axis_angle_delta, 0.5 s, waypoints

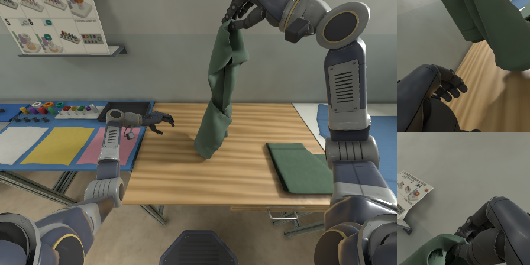R 578 -78 687, 56 61 -56, 38 41 83, 1, tips 15 36 126, 22 51 126, 1 52 126, -13 47 122, -28 49 110. L 617 170 228, 19 -44 -88, -36 80 -48, 60, tips 15 -9 124, 21 -84 125, 4 -84 125, -13 -84 122, -28 -87 109. Base. Head 0 49. Camera 113 0 776, 66 0 -75, 0 -100 0

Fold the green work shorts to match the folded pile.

right position: -0.1 0.0 2.3; rotation: 0.74 -0.63 -0.22 1.9; gripper: 0.0; thumb: 0.5 4.1 -2.1; index: -0.4 -2.2 -1.1; middle: 0.3 -1.1 -0.6; ring: 0.0 -0.1 0.0; little: 0.0 0.0 0.0
left position: 0.0 0.0 0.0; gripper: 5.9; thumb: 0.0 0.0 0.0; index: 0.0 0.0 0.0; middle: 0.0 0.0 0.0; ring: 0.0 0.1 0.0; little: 0.0 0.0 0.0
base: 0.0 0.0 0.0
head: -0.1 0.0
